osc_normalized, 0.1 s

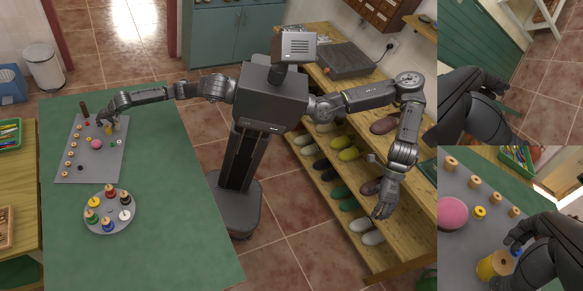R 110 -711 65, 0 0 -100, 8 -100 0, 42, tips 13 12 104, 20 66 105, 6 67 106, -8 34 55, -18 33 50. L 392 410 333, 0 0 -100, -100 0 0, 81, tips 13 10 103, 18 -89 104, 3 -90 105, -11 -90 102, -24 -88 86. Base. Camera 920 -145 1156, -61 -1 -79, -18 98 12

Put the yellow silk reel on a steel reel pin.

[0.000, -0.001, -0.025, 0.000, 0.000, 0.000, -0.04, 0.000, 0.000, 0.000, 0.000, 0.000, 0.000, 0.000, 0.000, 0.000, 0.000, 0.000, 0.000, 0.000, 0.000, 0.000, 0.000, 0.000, 0.000, 0.000, 0.000, 0.000, -1.00, 0.000, 0.000, 0.000, 0.000, 0.000, 0.000, 0.000, 0.000, 0.000, 0.000, 0.000, 0.000, 0.000, 0.000, 0.000, 0.000, 0.000, 0.000]
